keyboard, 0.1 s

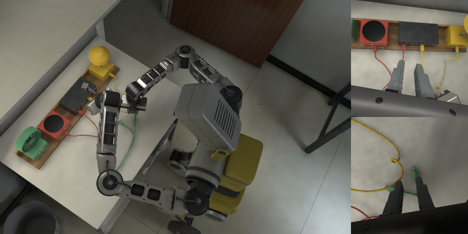R -26 1447 664, -4 100 1, 100 4 -9, 23. L -183 1271 616, -40 85 34, 66 1 75, 19. Base. Camera 1516, 11 91 41, 99 -12 0

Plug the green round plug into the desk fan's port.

R> d1 f3 w1
